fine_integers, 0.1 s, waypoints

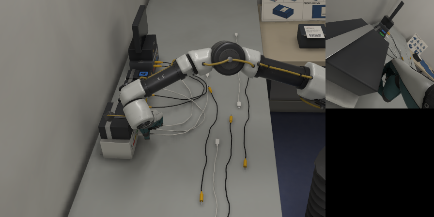R 447 -606 890, -7 -3 -100, -77 -63 8, 0, tips 17 40 107, 19 53 109, 6 45 63, -10 43 57, -22 42 52. Base. Camera 1056 246 1815, -49 -62 -62, -74 67 -8
44664,-60633,88975,27838,-13245,-840,0,1666,3980,10672,1897,5280,10930,642,4491,6284,-999,4261,5672,-2171,4185,5155,0,0,0

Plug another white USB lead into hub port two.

44675,-60615,88983,27836,-13247,-838,90,2270,6806,8177,2594,2512,8128,639,4493,6275,-1008,4268,5651,-2166,4099,5249,-28,2,-1
